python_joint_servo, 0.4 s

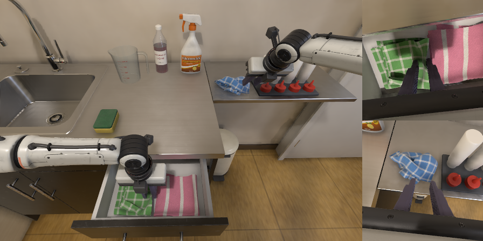R joints 97 37 -107 70 75 -49 -138, 729 -278 998, 61 0 -79, 0 -100 0, 35. L joints 69 33 -99 110 65 -77 -99, 365 106 792, 0 0 -100, 0 -100 0, 20. Torso joints 401. Base. Head 0 46. Camera 151 0 1371, 70 0 -72, 0 -100 0
right.servo_j([1.694, 0.651, -1.871, 1.223, 1.307, -0.857, -2.403])
right.gripper.move(0.035)
left.servo_j([1.197, 0.572, -1.725, 1.917, 1.140, -1.351, -1.719])
left.gripper.move(0.020)
torso.move(0.401)
base.move(0.000, 0.000, 0.000)
head.move(0.001, 0.801)

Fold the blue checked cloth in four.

left.servo_j([1.204, 0.562, -1.722, 1.922, 1.146, -1.368, -1.707])
left.gripper.move(0.025)
head.move(0.001, 0.799)
